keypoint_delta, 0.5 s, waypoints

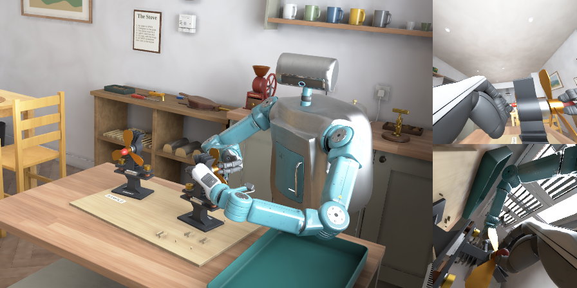R 43 525 1449, -68 0 -73, 71 -26 -66, 12, tips 15 34 124, 22 58 125, 3 62 125. L -32 520 1363, -38 37 85, 65 76 -4, 0, tips 21 -44 80, 17 -48 125, 6 -43 74. Base. Camera 707, 2 29 96, 100 -7 0

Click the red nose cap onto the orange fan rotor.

R503500503507496493490502508t500508498i499494498m501496499 L500500500t500500500i500501500m500500500 B500500500
